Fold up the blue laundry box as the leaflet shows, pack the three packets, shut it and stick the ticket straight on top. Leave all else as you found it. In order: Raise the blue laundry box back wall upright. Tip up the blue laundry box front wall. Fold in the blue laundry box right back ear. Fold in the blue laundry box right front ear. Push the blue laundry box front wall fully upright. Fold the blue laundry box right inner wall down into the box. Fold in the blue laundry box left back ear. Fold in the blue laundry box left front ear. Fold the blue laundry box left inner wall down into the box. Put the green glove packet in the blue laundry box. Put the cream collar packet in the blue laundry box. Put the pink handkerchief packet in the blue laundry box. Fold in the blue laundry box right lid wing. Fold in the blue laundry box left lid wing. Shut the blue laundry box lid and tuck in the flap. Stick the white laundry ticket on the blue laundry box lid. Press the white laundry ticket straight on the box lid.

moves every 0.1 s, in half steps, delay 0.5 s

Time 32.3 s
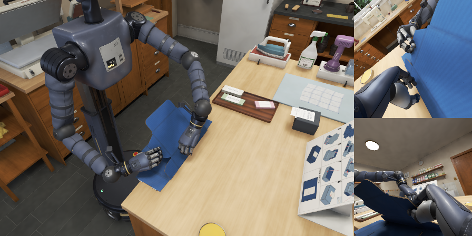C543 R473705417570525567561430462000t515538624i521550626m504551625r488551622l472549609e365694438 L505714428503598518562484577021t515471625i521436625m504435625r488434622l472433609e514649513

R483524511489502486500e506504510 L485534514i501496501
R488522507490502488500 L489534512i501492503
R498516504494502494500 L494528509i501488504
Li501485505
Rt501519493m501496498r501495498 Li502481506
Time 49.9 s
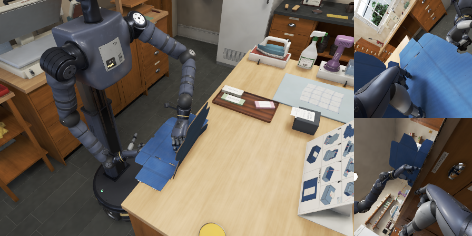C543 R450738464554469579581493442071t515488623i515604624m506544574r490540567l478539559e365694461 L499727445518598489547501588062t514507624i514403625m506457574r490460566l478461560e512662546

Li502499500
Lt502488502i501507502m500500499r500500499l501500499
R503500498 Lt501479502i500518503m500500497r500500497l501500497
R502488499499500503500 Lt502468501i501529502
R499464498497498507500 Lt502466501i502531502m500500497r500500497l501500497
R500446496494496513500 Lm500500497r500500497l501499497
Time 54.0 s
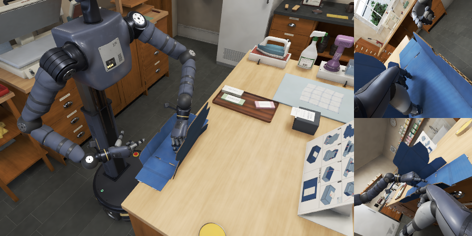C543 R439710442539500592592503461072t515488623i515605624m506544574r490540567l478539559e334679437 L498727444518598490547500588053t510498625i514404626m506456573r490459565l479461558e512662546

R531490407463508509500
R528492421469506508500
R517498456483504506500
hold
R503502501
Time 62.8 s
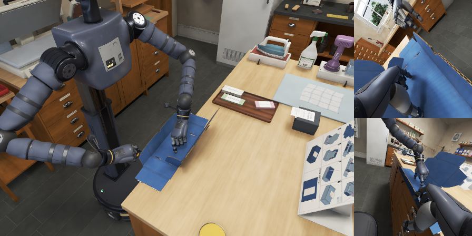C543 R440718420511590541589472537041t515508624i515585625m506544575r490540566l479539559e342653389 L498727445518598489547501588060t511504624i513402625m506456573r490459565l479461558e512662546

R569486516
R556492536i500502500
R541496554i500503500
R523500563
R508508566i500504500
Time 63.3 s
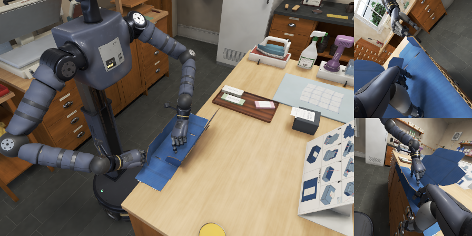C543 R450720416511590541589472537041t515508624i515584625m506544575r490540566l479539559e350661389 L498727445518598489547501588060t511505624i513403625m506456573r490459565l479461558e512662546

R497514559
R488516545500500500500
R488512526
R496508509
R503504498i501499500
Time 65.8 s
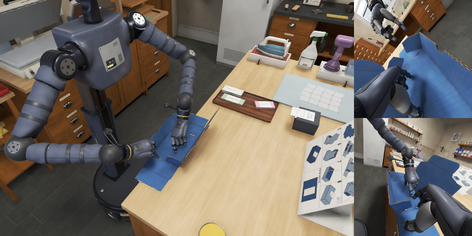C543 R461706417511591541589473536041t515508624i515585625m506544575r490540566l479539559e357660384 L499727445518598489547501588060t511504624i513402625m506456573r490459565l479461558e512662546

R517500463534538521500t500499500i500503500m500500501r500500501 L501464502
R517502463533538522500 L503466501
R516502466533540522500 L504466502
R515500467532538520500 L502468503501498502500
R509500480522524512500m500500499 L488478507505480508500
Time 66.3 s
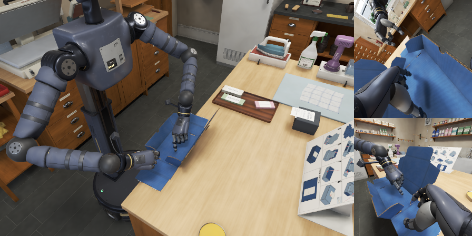C543 R466706409513577562599485499031t515514625i515577625m506544574r490540566l479539559e358660385 L500723446518598491547499588072t515512623i515394624m506456574r490460566l478461559e514660548

R502500492 L477492512512458519500
L469500515515446524500
R500500500 L471500514516442525500
L470502516516442525500
L470502516516442525500e486520500
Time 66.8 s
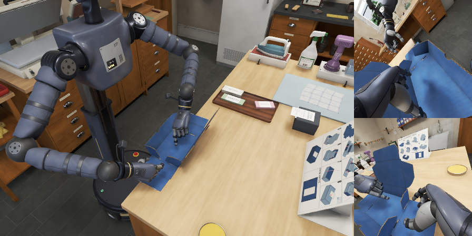C543 R471705400525559577592510463033t515513625i515580625m506544575r490540567l479539559e359659384 L500713447517598492546500589072t515512623i515394624m506456574r490460566l478461559e516656549

L470500516515442524500
L472500515515442524500
L470502516516444525500
L471502518516444525500
L472502520516442525500
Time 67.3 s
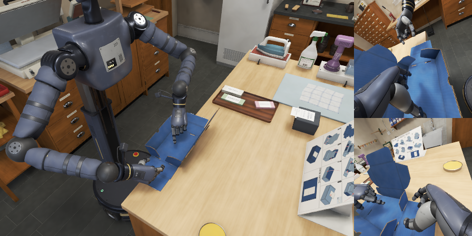C543 R471705399527556578590514460034t515513625i515580625m506544574r490540567l479539559e359659384 L492712451496600508502492600072t515512623i515394624m506456574r490460566l478461559e512662550

R504502500503500501500 L472504520515446524500
R534510483517500504500 L481514512510466515500
R571522462533498507500 L493528504504486507500
R589526453540496510500 L502536499
R589526458540496510500 L503536498
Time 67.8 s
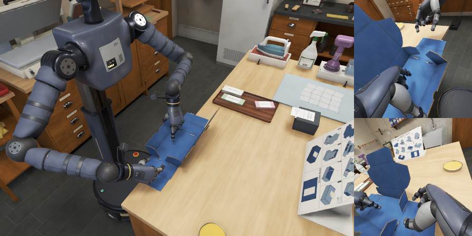C543 R471705399527556578590513460034t515513625i515580625m506544574r490540567l479539559e359659384 L483712456468594512455473585072t515512623i515394624m506456574r490460566l478461559e507668550

R572516497528498506500 L500530500
R550504549511500502500e542510511 L498522501
R535498577 L497518502
R532496584 L497516502
R518498562497500495500 L500516504502512496500
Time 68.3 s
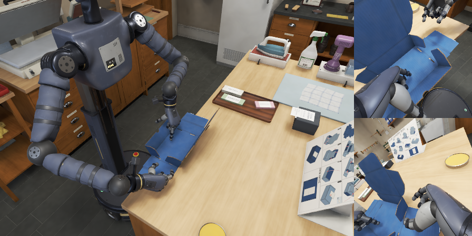C543 R483708393523540589590525465034t515513625i515580625m506544574r490540567l479539559e377668386 L479717459454588508438461568072t515512623i515394624m506456574r490460566l478461559e503673551

R499498532494500490500 L506514506507526493500
R484498512493500488500m500500501 L508514505512534493500
R480496513491500486500 L506512506512536493500i501500500e523480476
R480496513493500485500 L505512508512536493500
R481496512493500485500 L507512507512536493500
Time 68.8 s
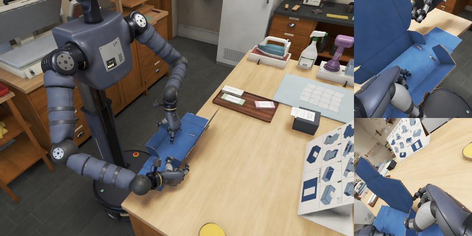C543 R497708405521530593590532470034t515513625i515580625m506544574r490540567l479539559e391672389 L479722458454589507438462568072t515512623i515394623m506456574r490460566l478461559e501675551

R484498512493500488500 L507512507512536490500i503498500
R486500511493500488500 L506512506511536488500
R488502510493500488500 L506512506511536488500
R486504509494500487500m501500500 L506512506510536486500i504498499
R486504509494500487500 L506514506510538486500t497498500
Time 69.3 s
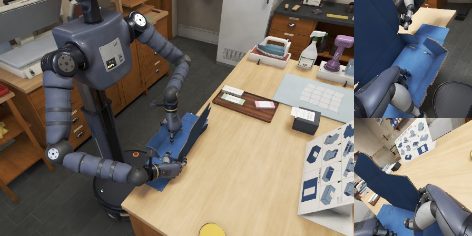C543 R494708411524533591593520468034t515513625i515580625m506544574r490540567l479539559e383675392 L482723460468592522455464582072t516513623i514395624m506456574r490460566l478461559e506670548

R488504507493500488500 L507514507510536486500
R492502505495500492500 L504514507509526492500t496497501i504498500
Rm499500500 Li504498500
R502500496502498503500i500498500 L502514506i505499500
R508500490505498508500i500497500 Li505501501
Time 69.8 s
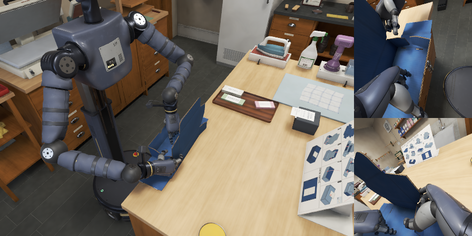C543 R490707413529536589594506467034t515513625i515581625m506544574r490540567l479539559e376677395 L484722461490593534477464590073t517514623i514395624m506456574r490460566l478461559e509667543

R511500476509500514500 Lt498498500i504503501
R513498461510500520500 Li503505502
R498498444508500516500 Li503507502
R479500433t500498500i500502500e498478478 L500514507507502500500i503508503
R462500429t500490500i500511500 Lt499500500i503509503
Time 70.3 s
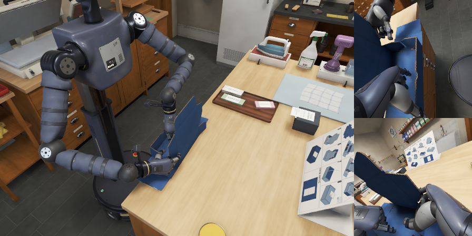C543 R488708414531537588594500467035t515513625i515582625m506544574r490540567l479539559e374678397 L486722461504593537490464593073t515513623i515394623m506456574r490460566l478461559e510665541

R455500432503502501500t500482500i500519500 Lt500500499i502511503
R438502459508508502500t500477498i500522498 Li502512503
R417502493515514502500i500515498 Li502512503
R404502516518516503500 Lt500498501
R401502520519518504500 Lt499495502i501511503
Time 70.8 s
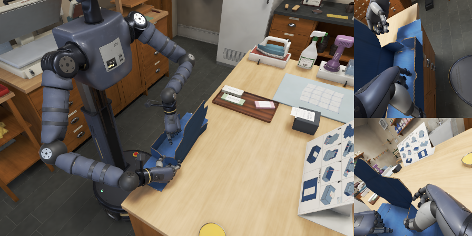C543 R487707403526535590594513468034t515513625i515580625m506544574r490540567l479539559e377674391 L486722460504593536490465593070t514511623i516396624m506456574r490460566l478461559e510665541

R403504519521518503500e399472528 Lt500495502
R403504519521518503500 Lt500497501
R403504519521518503500 Lt500499500
R403504519521518503500
R409514520518516503500e430492573
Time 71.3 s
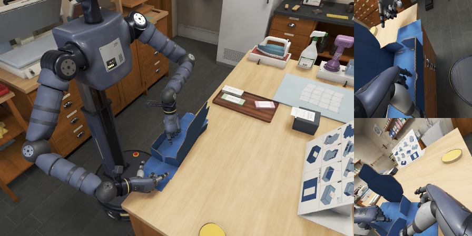C543 R468707395534527590590518461071t515488623i515606624m506544574r490540567l479539559e360670392 L486722460504593536491465593069t515511622i516398625m506456574r490460566l478461559e510665541

R417526522514512503500 Li501506501
R432548527510508501500
R449570528 Li500504501
R470558519 Li500503501
R489526509 Li500502500
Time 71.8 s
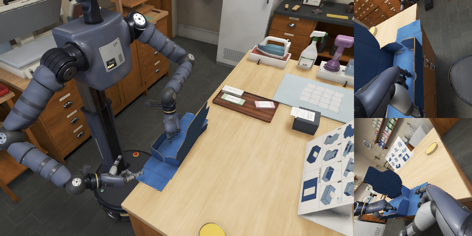C543 R442708399549512586581529450072t515488623i515605624m506544574r490540567l479539559e335662403 L486722460504593536491465593065t515508623i516401626m506456574r490460566l478461559e510665541

Li500501500
Li500499499
hold
Lt500499500
R502498499 Li499499500
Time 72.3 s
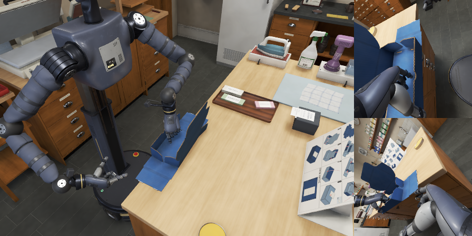C543 R425720405555506583577534446072t515487623i515605624m506544574r490540567l479539559e328666418 L486722460504593536491464593063t515508623i516404627m506456574r490460566l478461559e510665541

R500498500 Li499500500
hold
hold
Li500501500
hold
Li500502501
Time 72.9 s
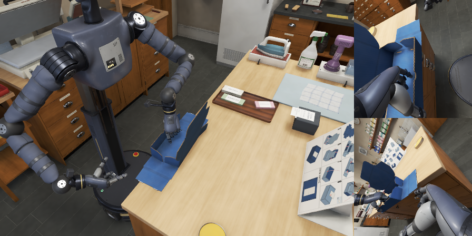C543 R425720406555506584578534447072t515487623i515605624m506544574r490540567l479539559e328666418 L486722461504593536491464593063t516508623i516403626m506456574r490460566l478461559e510665541

hold
Lt499500500
hold
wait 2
Li499500500
hold
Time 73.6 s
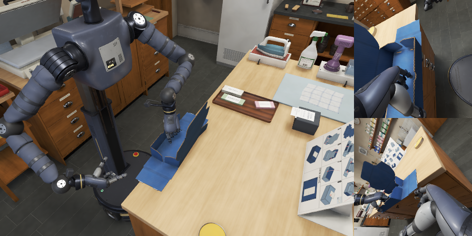C543 R425720406555506584578534447072t515487623i515605624m506544574r490540567l479539559e327666418 L485722460504593536491464593063t516508623i516403626m506456574r490460566l478461559e510665541

Li499499499
hold
Li500498499
Ri502500500m500501511r500499504l500500501
Ri504500500m499509531r499502525l501498514
Ri505501500m498537547r496527550l499509538 Li500499500
Ri504503499m498559537r496557549l493541547 Li499500500
Rm499552518r498558528l492565528
Ri501503499m500526502r501542505l492554505 Li499501500
Rm500510500r501516498l499528493
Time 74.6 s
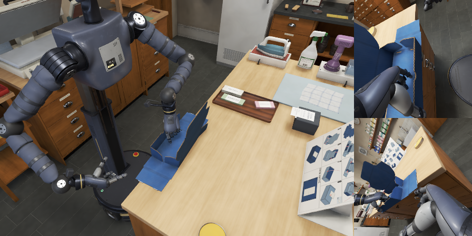C543 R425720406555506584578534447072t515487623i515605624m506543577r490540567l479539560e328666418 L485722461504593536492464593064t516508623i515403625m506456574r490460566l478461559e510665541

Rr500508499l500509495 Li500501501
Rl501504498 Li500502501
hold
Rr500501500l501500500
Rl501500500 Li500501500
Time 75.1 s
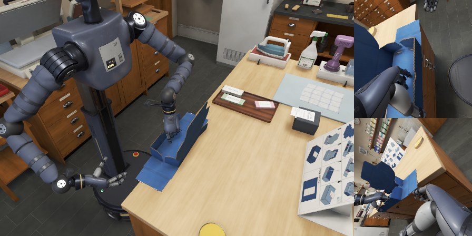C543 R425720406555506584578534447096t515487623i521602625m504602625r487598623l471595607e328666418 L485722461504593536492464593063t516508623i515403625m506456574r490460566l478461559e510665541

Li500500499
Li500499500
Li500499500
hold
R506508501
R515536509
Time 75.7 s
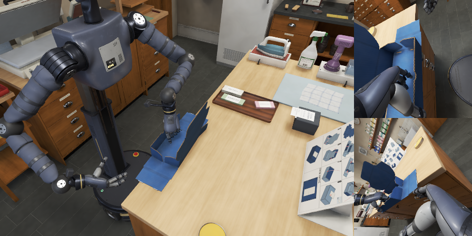C543 R425720406555506584578534447096t515488623i521604625m504606626r487607622l472604602e327666418 L485722460504593536491464593063t516508623i515403626m506456574r490460566l478461559e510665541

R527560513499498503500 Li500498499
R541554512
R548534505 Li500498499
R554514499e534520486
R553498497t500503501i500499500m500497500r500497500l500498501e526510481
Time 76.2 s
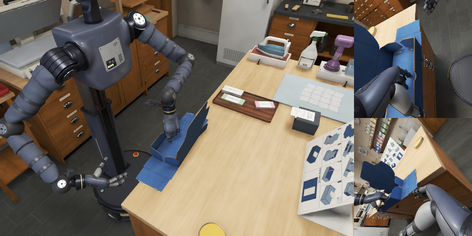C543 R425721406555506584578534447096t515488623i521604625m504606626r487607622l472605602e328666418 L485722461504593536491464593063t516508623i515403626m506456574r490460566l478461559e510665541

R537472498e503494482 Li500499500
R519452500497498499500t500505502i500497501m500496500r500496500l500497502 Li500500501
R511448498487492491500t500506502i500502500m500501500r500497500 Li500501501
R512454500476484484500t500514502i500499500m500499500r500496500l500497502 Li500501500
R513460499466476479500t501526503i500492502m500495501 Li500500499
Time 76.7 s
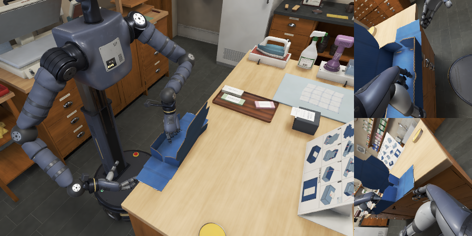C543 R437731408554507584578534448096t515488623i521604625m504606626r487607622l472605602e338676418 L485722461504593536491464593064t516508623i516402625m506456574r490460566l478461559e510665541

R516466499459468472500t501525502i501491502 Li500499500
R521472499452462469500t501531498i501486502m500491501r500498500l500499501 Li500499500
R525474498447460465500t501520497i501490501m500494500e539506468
R528476499444458464500t501518494i500488500m500485498r500496500l500497501
R529478501444458464500t499477499i501501496m500492499r500488500l500490504 Li500498499
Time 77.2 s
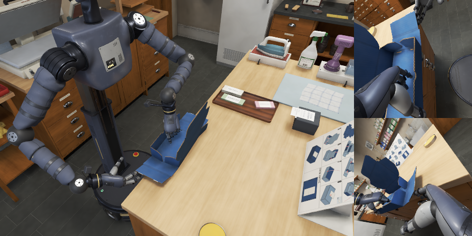C543 R441720408547514587584522451085t515500626i520597627m504603626r487601622l472600604e337673414 L485722461504593536491464593063t516508623i516403626m506456574r490460566l478461559e510665541

R530478502444458464500t498468500i502511494m500500499r500494500l500495502
R532474506443458463500t499476501i502509494m500499500r500492500l500493503
R538472511443458463500t500489500i502510497m500502500r500499500l500499501
R541470517444458464500t500499500i501504499m500498500r500497500l500497501 Li499499500
R542470518444458464500
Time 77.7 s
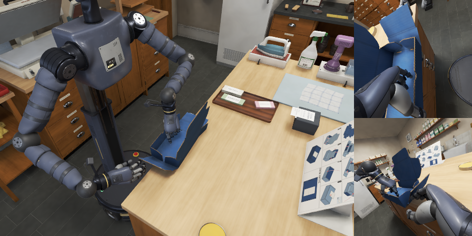C543 R446714408524546586596477485033t517536623i520580628m504588626r487597622l472597606e346674407 L485722461504593536491464593063t516508623i516403626m506456574r490460566l478461559e510665541

R543470520446460463500t500503500i500496502m500497500r500497500l500498500 Li499500500
R547472534449462464500t500508500i499491503
R550478546451466467500t501517499i499486502m500495500r500497500l499500499
R548488550456474468500t501527496i499482500m500493499l499502499 Lt498500500
R543500546463482467500t500496500i500502500m501500500
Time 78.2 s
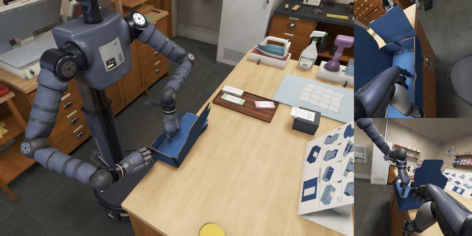C543 R455707410517579560578452541067t515506625i522590623m504587625r487588622l473588610e357675399 L485722461504593536491464593064t516508623i515403626m506456574r490460566l478461559e510665541

R536516539471496466500m500503500e495518522
R534530531482508464500t499486502i500507501m500503501r500497500l499500498 Li500501500
R536536515488518463500t500494500i500506500m500502500r500499500l499503498
R542536502489524460500t500498500i500505500
R543536494486530459500i500505500
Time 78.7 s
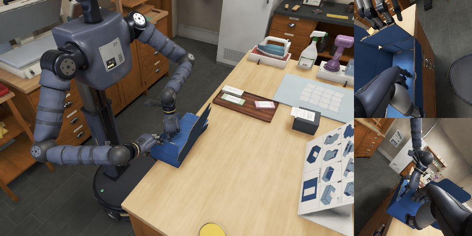C543 R467703419531591526544462581033t516527623i521573625m504578625r487584622l473582611e368676396 L485722461504593536492464593064t516508623i515403626m506456574r490460566l478461559e510665541

R539534490485532462500 Lt500499500i501502501
R523522492491522478500 Li501503501
R508510495496508493500
Ri500498500
Li500504501
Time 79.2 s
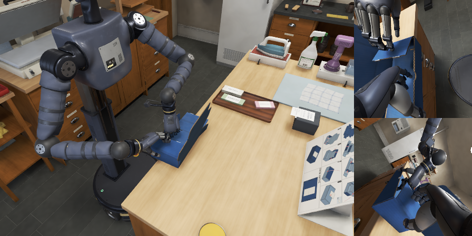C543 R478709423563577506541461582057t515511625i521583625m504583625r487583622l472585609e363683407 L485722461504593536491464593064t515508623i515403625m506456574r490460566l478461559e510665541

R503504498i501496500
Ri501495500
Ri501494500
hold
Ri501494500
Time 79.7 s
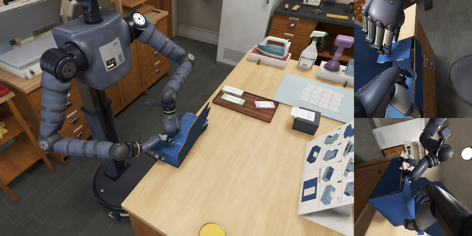C543 R482712421574567493545459579059t515511625i520587625m504583625r487583622l472585609e361687417 L485722460504593536491464593063t516508623i516403626m506456574r490460566l478461559e510665541

Ri500494500
Ri500493500
hold
Rt500501500m500499500r500498500l500497500 Li501502501
R506502501t500505500i500496500r500497500 Li500502500
R509500504498500504500t501518498i500491500m500495500r500497500l500497500
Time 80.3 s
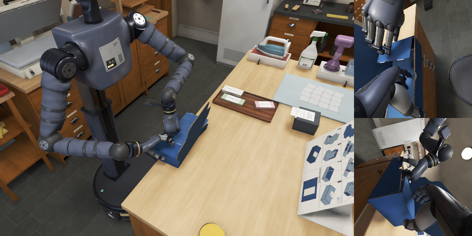C543 R482712421574567493545459579058t515511625i521585625m504583625r487583622l472585609e361687417 L485722460504593536491464593063t516508623i516403626m506456574r490460566l478461559e510665541

R510512505488498507500t502528495i500486499m500492499 Li500501500
R509528506476498515500t502532491i500481497m500488498r500496500l500496500
R508538509468500520500t502518496i500487498m500494499r500494500l500494500
R506544510464500522500t503508499i500491499m500496500r500491500l500491500
R506540510466498521500t505501501i500496500m500500501 Lt500500499
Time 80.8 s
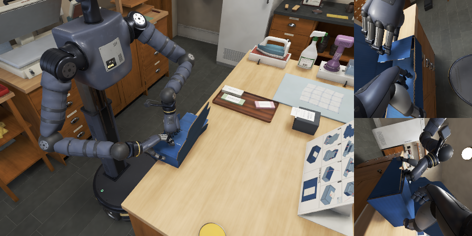C543 R483712422573567493545459579053t515513625i521581625m504582625r487581622l472583609e361688417 L485722461504593536491464593063t516508623i516403626m506456574r490460566l478461559e510665541

R504530507470498519500t504501500i501500500 Li502498500
R503520501475500516500t504514496i500495499m500498500 Lt500499500i502497499
R501518497476502515500t504527489i500488496m500494498e517512520
R500514496484500512500t504528488i500486496m500493498e512508516 Lt501499501i503496499
R500512496494500506500t505529487i500482495m500490497r500496500l501496500e505502504
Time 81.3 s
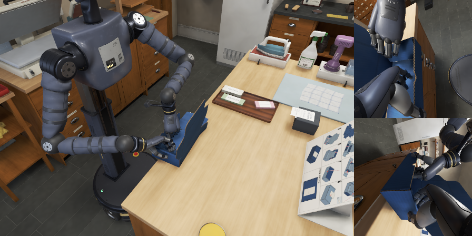C543 R483719422564573475549487586025t513530622i520569624m504571624r487572622l472574609e365688416 L486723461504593537491464593062t516508623i514406626m506456574r490460566l478461559e510665541

R500512496t504527489m500493499r500494500l501494500
R499512491t504527488i500480495m500493499r500494500 Li502498500
R500514488i500479494m500493498l500496500 Lt500500499
R499516487 Li503499501
R500514486499500503500 Lt499500500i503500501
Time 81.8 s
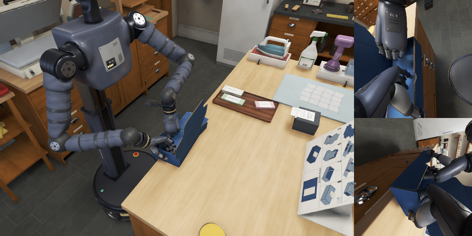C543 R483722421555573460549510587018t514535621i520569624m504566623r487570622l472572609e369690419 L486723461504593537491464593062t517508623i515405626m506456574r490460566l478461559e510665541

R499514484501500502500 Lt498504501
R499514484503502501500 Lt498504501
R499512484504502500500 Lt498503500i502499500
R500510486506502501500t504525489m501491497 Lt498500500
R500510486504502500500 Li502499500
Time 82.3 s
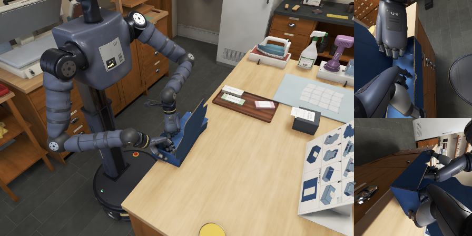C543 R483722421556573461549509587016t514536622i520568625m504565624r488564622l473565609e369690418 L486722461504593537490464593062t518507622i515404626m506456574r490460566l478461559e510665541

R500508486506502498500 Lt498498501i502498500
R501506487506500498500
R501506487 Lt498497501i502497499
Rt504523489i500478493m500489495 Lt498496501
Li502496499
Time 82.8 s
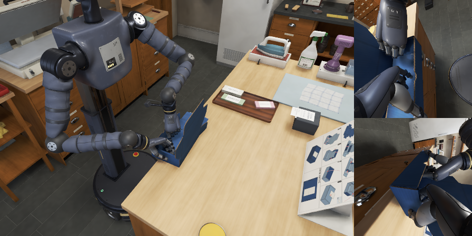C543 R483722420558574465549504587015t514537621i520569625m504566624r488563622l473565609e368689417 L486722461504593536490464593069t516514622i516404626m506456574r490460566l478461559e510665541

Lt498497501
hold
R500506493501502502500
R500502493504502500500t504524489i498477493m500488496r500499500
R500498493506500498500m500488496r500496500l500497500
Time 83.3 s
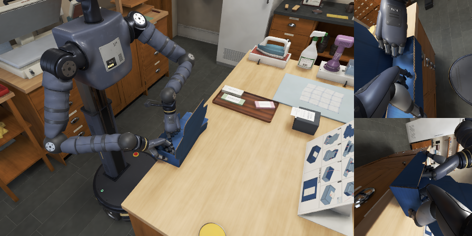C543 R483722420559574468548500588014t514538621i521569625m505566624r487564622l473565609e367688416 L486722461504593537490464593068t515512623i515403626m506456574r490460566l478461559e510665541

R501494494507500496500
R502490496507500496500t503515494i500488496m500491497r500495498l500496500
R502490496507502496500t503516493r501494498
R504490495505502497500t503520491i500487495m500490496
R502492496503500498500t504525488i500486495l500498500 Li503498500
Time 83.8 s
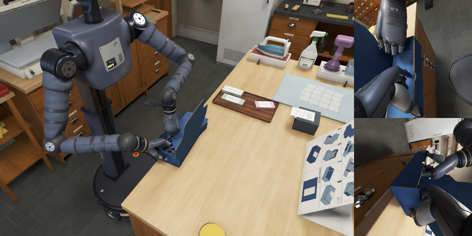C543 R483722419559574468549498587005t514541620i520561624m504562623r487563622l473565609e366688415 L486722461504593537490464593068t515512623i515403626m506456574r490460566l478461559e510665541

Rr500495498 Lt498499500
Rt503527487i500485494m501488495 Li503499500
Ri499484494l500497499
hold
Lt498500500
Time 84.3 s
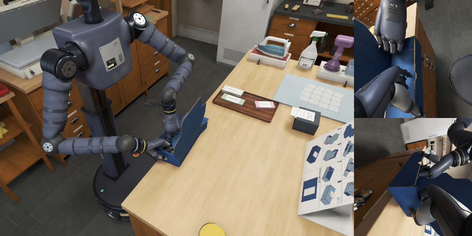C543 R482720419561574472549492587004t514540621i520559624m504560623r488561622l473561609e365687414 L486722461504593536490464593068t516512623i515402625m506456574r490460566l478461559e510665541

hold
R503500498 Lt498500499
R503510498497502499500m500488494l501499500 Li504500500
R503520498497502502500
R502528499497500502500 Lt500501500i503501500
R500532500495500503500e502508515 Lt501501501i503501501
R500542500494500506500 Li503503502
R500548500495500508500t507528485i499482492m500491497r501495498l501498500 Li503504502
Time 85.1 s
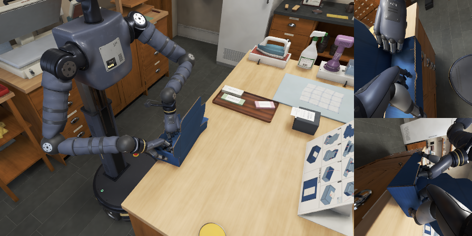C543 R482720419561574473548492587003t515541622i521558625m505560624r488561622l472560609e365687414 L486722461504593536490464593068t515512623i515402625m506456574r490460566l478461559e510665541

R502554499496500509500
R502550499
R501540497500500507500
R499536498
Li503503501
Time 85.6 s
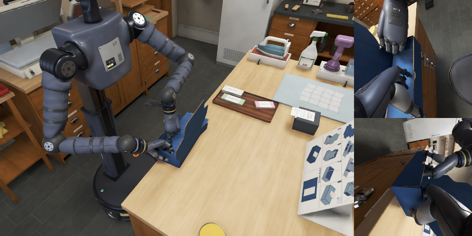C543 R483723419562572469549496587003t511541621i521558625m505559623r487561621l472560609e366688416 L486722461505593536490464593069t514513623i515401625m506456574r490460566l478461559e510665541

hold
Li504502500
hold
Li504501500
Li504502501
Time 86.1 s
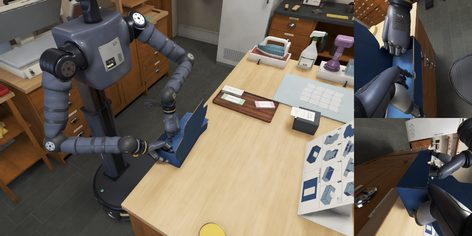C543 R483726419561572467549499587003t508540621i520557624m504559624r488559621l472560609e366689417 L486722461505593536490464593068t515512623i515401626m506456574r490460566l478461559e510665541

R501534497 L499506503507494507500i504503502
R501530497 L497492502506478513500i504504502
R499528498 L497464499504472514500i503505501
L501422497500478512500i498497499
L511410502494480509500t500488501i496503499e521470515
L528432515478474507500t500485501
